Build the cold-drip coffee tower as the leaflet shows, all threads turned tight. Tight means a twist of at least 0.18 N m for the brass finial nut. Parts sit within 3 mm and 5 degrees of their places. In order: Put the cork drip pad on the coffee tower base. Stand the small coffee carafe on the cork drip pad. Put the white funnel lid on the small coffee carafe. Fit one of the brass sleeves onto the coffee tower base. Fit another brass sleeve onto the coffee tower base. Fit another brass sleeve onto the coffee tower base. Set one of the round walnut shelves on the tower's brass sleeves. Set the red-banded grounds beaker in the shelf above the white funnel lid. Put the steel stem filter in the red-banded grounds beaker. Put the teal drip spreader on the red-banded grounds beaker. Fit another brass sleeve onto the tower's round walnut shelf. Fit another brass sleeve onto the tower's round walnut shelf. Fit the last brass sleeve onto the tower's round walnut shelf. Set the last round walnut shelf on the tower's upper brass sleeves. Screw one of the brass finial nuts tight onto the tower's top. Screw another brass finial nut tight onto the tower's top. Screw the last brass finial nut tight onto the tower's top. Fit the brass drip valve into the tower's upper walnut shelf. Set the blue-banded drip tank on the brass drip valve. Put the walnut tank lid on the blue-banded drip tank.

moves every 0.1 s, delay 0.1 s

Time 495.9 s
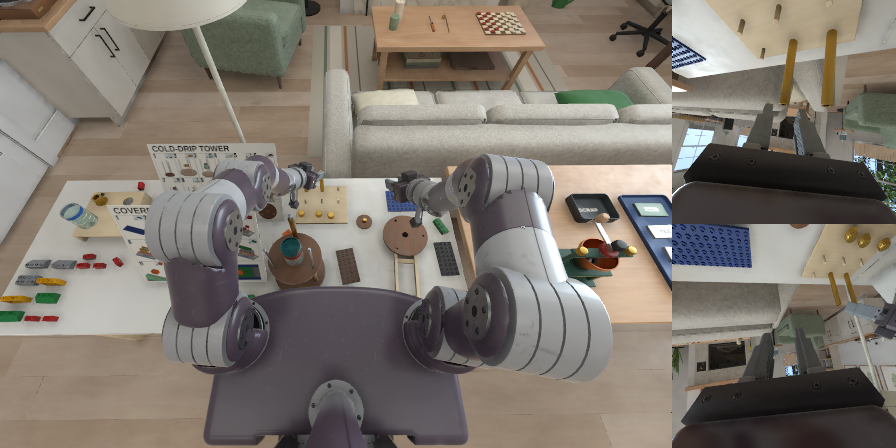C562 R545667375473564572406500465032e554571297 L482692402537564567413500549032e458600320 E500562

hold
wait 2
L501508503
L503519507
L505526509
L506527510
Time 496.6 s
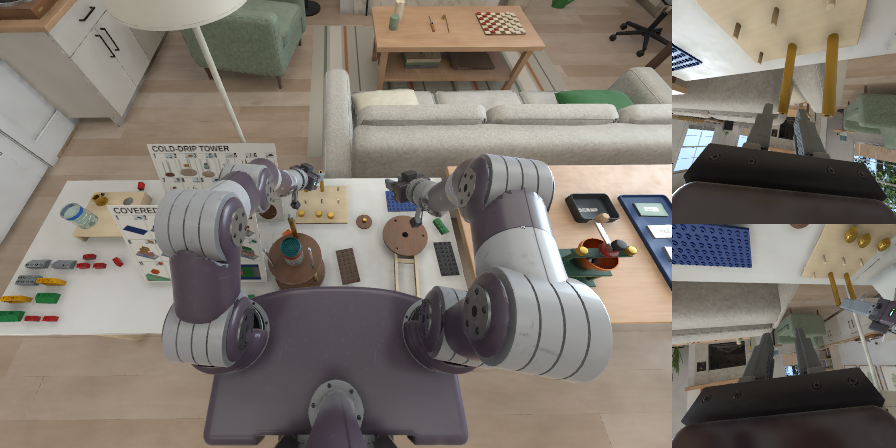C562 R545667375473564572406500465032e554571297 L484699405538564567413500549032e459608322 E500562

L506526509500499501500
L505523507
L503513503
hold
hold
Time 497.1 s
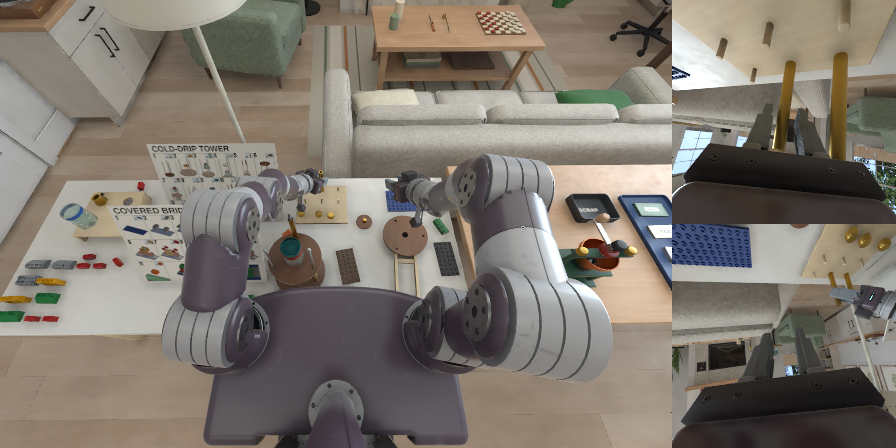C562 R545667375473564572406500465032e554571297 L486708408537565567412500548032e460618324 E500562

L500500499500500500477
hold
hold
L499499499
L499499499500500500494
hold
